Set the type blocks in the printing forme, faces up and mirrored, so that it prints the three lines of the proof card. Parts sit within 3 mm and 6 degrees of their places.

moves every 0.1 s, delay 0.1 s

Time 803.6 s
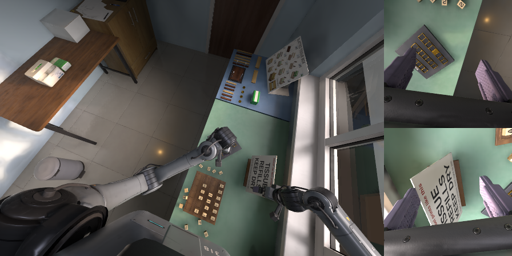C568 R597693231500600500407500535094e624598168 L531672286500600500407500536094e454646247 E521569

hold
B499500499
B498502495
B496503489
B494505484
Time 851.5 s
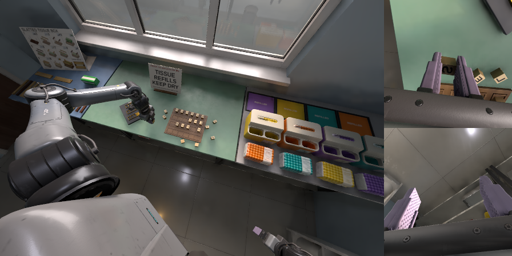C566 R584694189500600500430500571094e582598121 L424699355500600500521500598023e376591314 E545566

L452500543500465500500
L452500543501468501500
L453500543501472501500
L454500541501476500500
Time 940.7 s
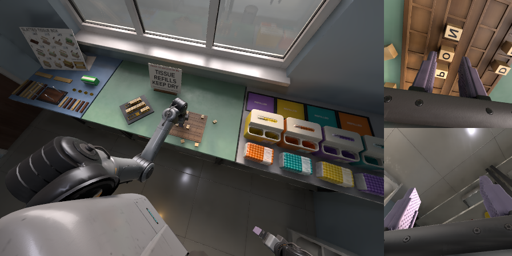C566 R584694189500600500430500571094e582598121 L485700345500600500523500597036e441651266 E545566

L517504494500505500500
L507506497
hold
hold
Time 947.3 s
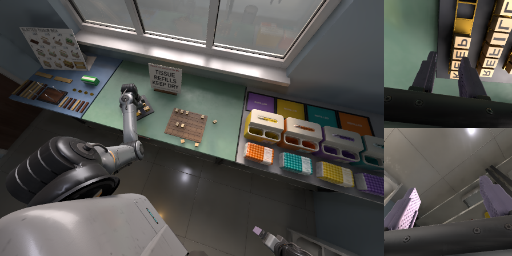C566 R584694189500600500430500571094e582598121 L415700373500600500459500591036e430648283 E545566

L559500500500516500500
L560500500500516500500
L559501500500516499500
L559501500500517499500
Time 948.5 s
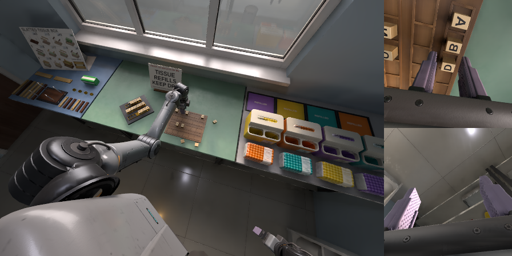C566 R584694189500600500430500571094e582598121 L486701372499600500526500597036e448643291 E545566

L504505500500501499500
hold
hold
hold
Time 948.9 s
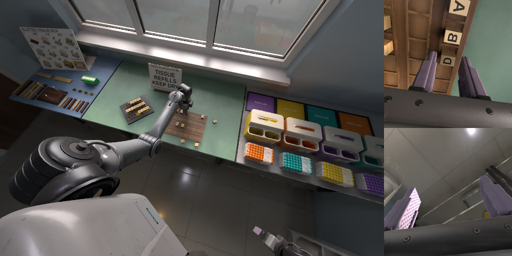C566 R584694189500600500430500571094e582598121 L488702372500600500528500596036e449643291 E545566

L500508500
L500516500
L500515500
L500510500
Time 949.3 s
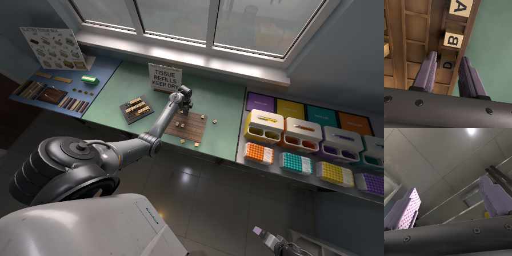C566 R584694189500600500430500571094e582598121 L488707372500600500528500596036e448643292 E545566

L500505501
hold
hold
L500500500500500500464
hold
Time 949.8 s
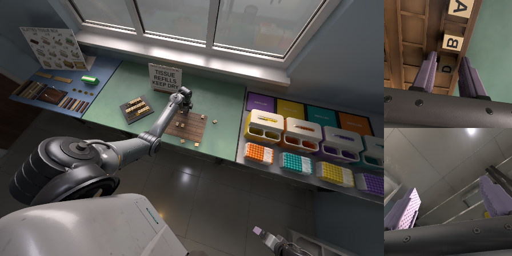C566 R584694189500600500430500571094e582598121 L488708372500600500528500596036e448642293 E545566

hold
hold
hold
hold
hold
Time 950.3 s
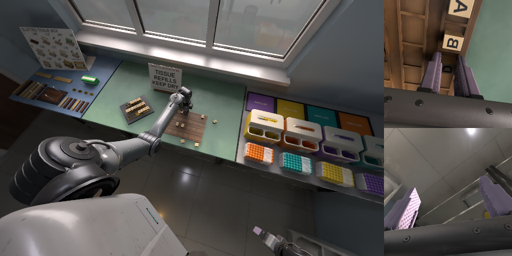C566 R584694189500600500430500571094e582598121 L488708372500600500528500596023e448642293 E545566

hold
L500488499
L498477499
L490477500500498500500
L480483499500495500500
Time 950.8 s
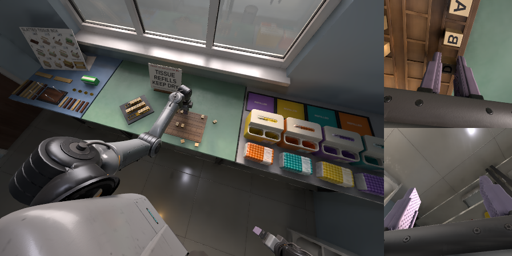C566 R584694189500600500430500571094e582598121 L487702372500600500527500596023e448643291 E545566

L466491498500492500500
L455498497500489501500
L448500497500487501500
L444500497500486500500
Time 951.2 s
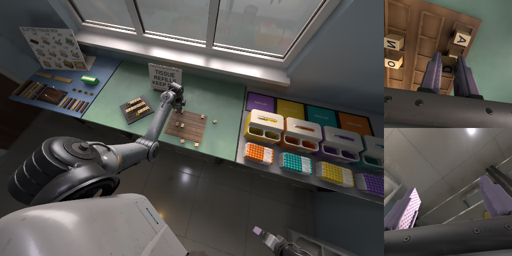C566 R584694189500600500430500571094e582598121 L471699371500600500513500599023e442647285 E545566

L443500497499486500500
L443501497499486500500
L444500497500486501500
L443500497500486501500
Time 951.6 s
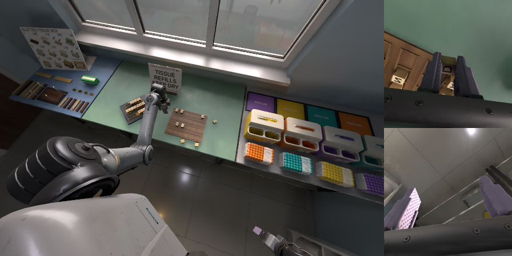C566 R584694189500600500430500571094e582598121 L442699370500600500489500599023e437648280 E545566

L443500497500486500500
L443500497500486500500
L443500497500485501500
L443500497500485501500
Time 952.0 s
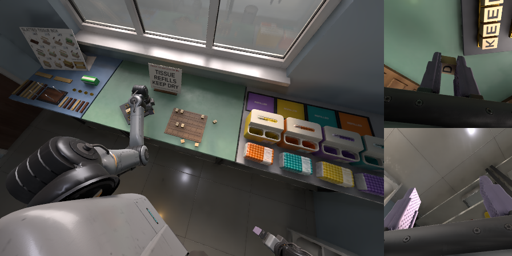C566 R584694189500600500430500571094e582598121 L420699369501600500470500595023e431649280 E545566

L447500497500487501500
L452500497500489501500
L462501498500490500500
L472502499500493500500
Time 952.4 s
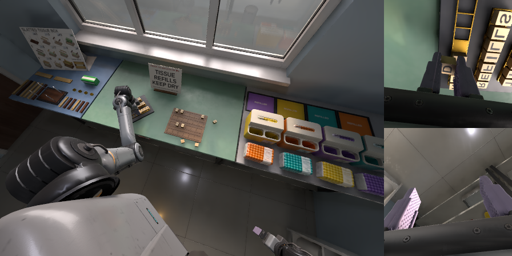C566 R584694189500600500430500571094e582598121 L397699368500600500452500588023e425647282 E545566

L484504499500496500500
L493505500
L499504500
L500501500500500501500
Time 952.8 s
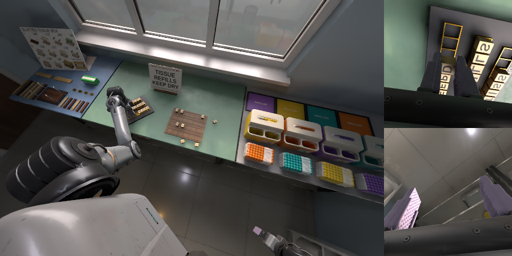C566 R584694189500600500430500571094e582598121 L391701367501600500447500585023e423647283 E545566

hold
hold
L500509500
L500517500
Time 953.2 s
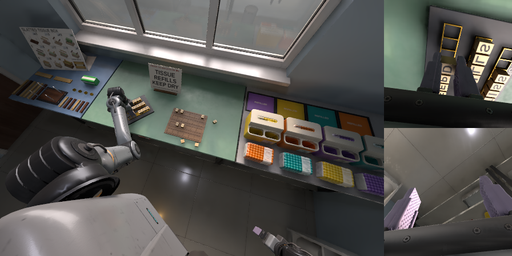C566 R584694189500600500430500571094e582598121 L391701368500600500447500585023e423647283 E545566

L500516499
L500511500
L500506500
hold
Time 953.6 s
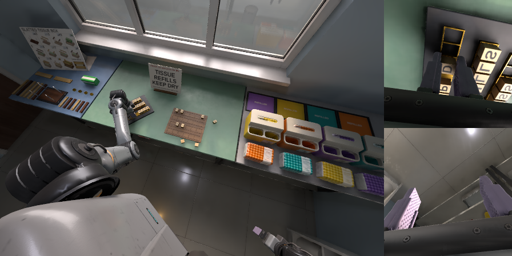C566 R584694189500600500430500571094e582598121 L391707367500600500447500585023e422647283 E545566

hold
L500500500500500500513
hold
hold
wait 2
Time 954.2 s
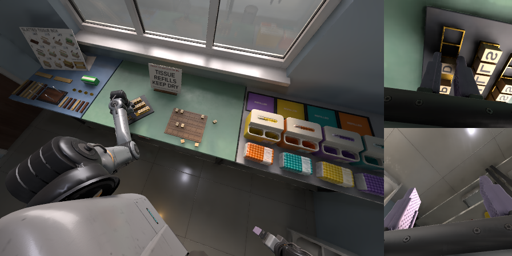C566 R584694189500600500430500571094e582598121 L391707367500600500447500585034e422647283 E545566

hold
L500494500
L500484500
L506481500500502500500
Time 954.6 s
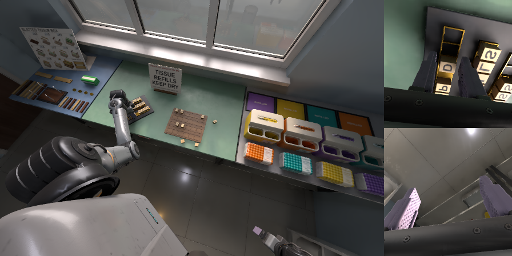C566 R584694189500600500430500571094e582598121 L391704367500600500447500585036e423647283 E545566

L516486499500505500500
L530493497500509500500
L544497496500514500500
L554500496500517499500
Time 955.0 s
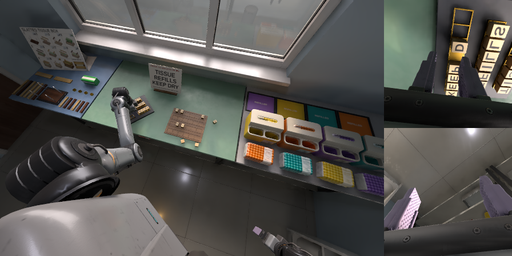C566 R584694189500600500430500571094e582598121 L404700366499600500459499591036e428649279 E545566

L560501496500519499500
L562500495500520500500
L562500495500520500500
L562500495499520500500
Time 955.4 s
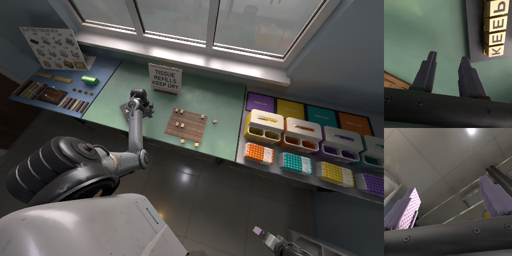C566 R584694189500600500430500571094e582598121 L431700364500600501488499599036e435650274 E545566

L563500495499520500500
L563500496500520499500
L562500496500520499500
L563500495500520499500
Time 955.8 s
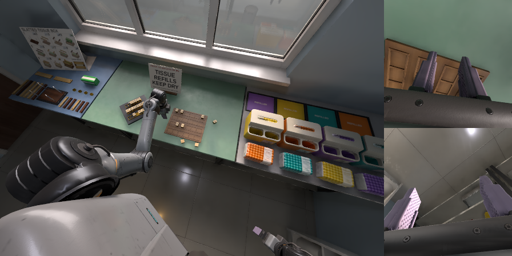C566 R584694189500600500430500571094e582598121 L459700362500600500520500598036e440650275 E545566

L563500495500520499500
L563500495500520500500
L563500496500520500500
L562500496500519499500
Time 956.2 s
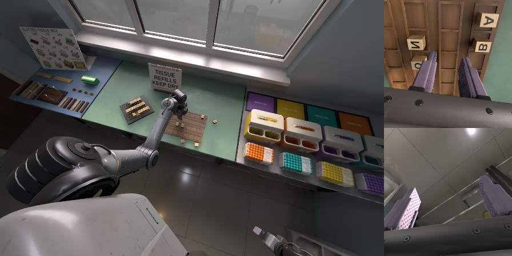C566 R584694189500600500430500571094e582598121 L487700359499600500549500587036e447647280 E545566

L562500495500520499500
L562500495500520500500
L562499496500520499500e527485519
L560499496500519499500e530482518
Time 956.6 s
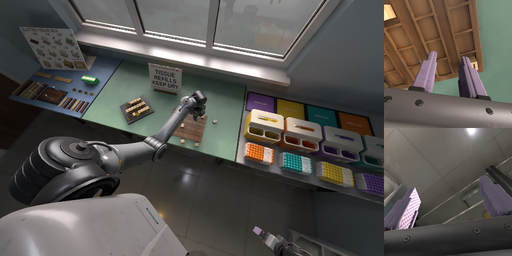C566 R584694189500600500430500571094e582598121 L518700357500600500576500565036e457642289 E545566

L557500495500518500500e531479520
L548500497500515500500
L537501498500512499500
L524503498500508499500
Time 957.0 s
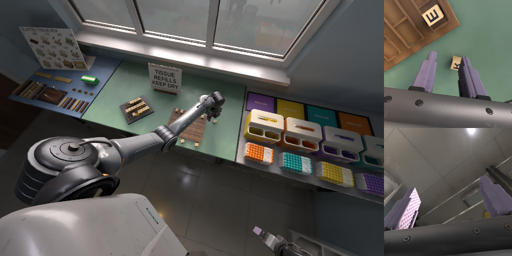C566 R584694189500600500430500571094e582598121 L536700356499600500587501549036e470632297 E545566

L512505498
L505504499500501499500
hold
hold
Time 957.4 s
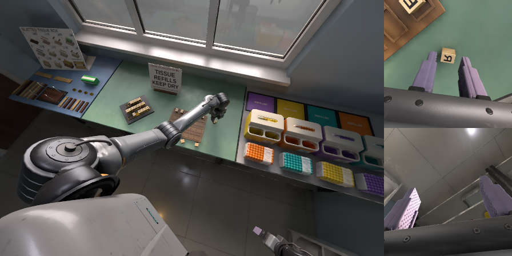C566 R584694189500600500430500571094e582598121 L540702355500600500589500546036e472629299 E545566

hold
L500513500
L500525500
L500521500
L500511500
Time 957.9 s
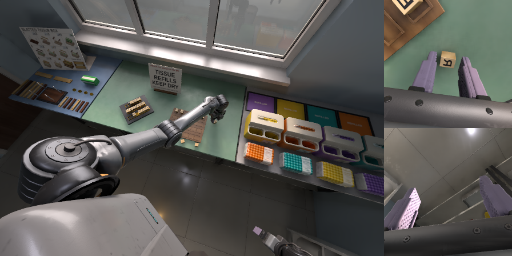C566 R584694189500600500430500571094e582598121 L539708355500600500589500546036e474627301 E545566

L500505500
hold
hold
L500500500500500500464
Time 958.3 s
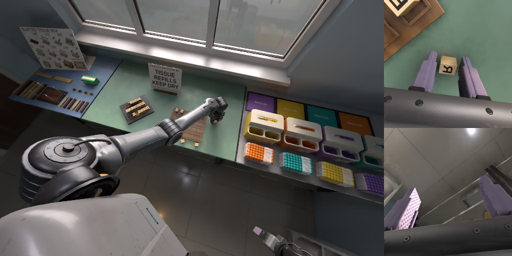C566 R584694189500600500430500571094e582598121 L540710355500600500589500546036e474627301 E545566

hold
hold
hold
hold
hold
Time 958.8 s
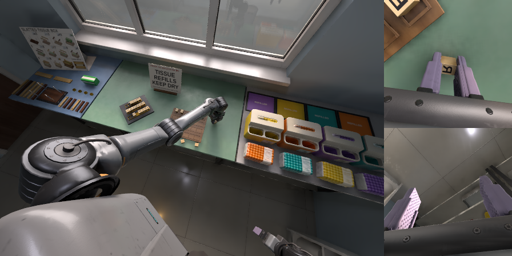C566 R584694189500600500430500571094e582598121 L540710355500600500589500546023e474627301 E545566

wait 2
L501488500
L501477500
L500477500
L498482500
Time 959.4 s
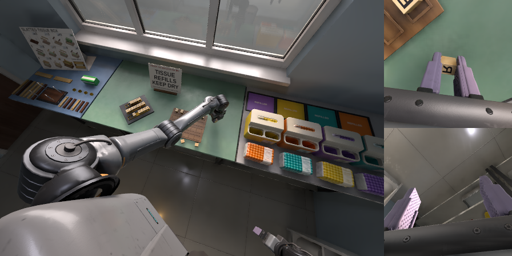C566 R584694189500600500430500571094e582598121 L540703355500600500589499546023e472629299 E545566

L489486500500496500500
L477490501500492500500
L460496502499488501500
L448499503499485501500
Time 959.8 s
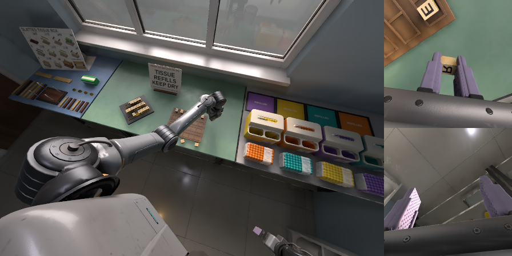C566 R584694189500600500430500571094e582598121 L527698356500600500581500558023e465636294 E545566

L441501503500482500500
L437501503500480500500
L435501504500480501500
L435501504500480501500
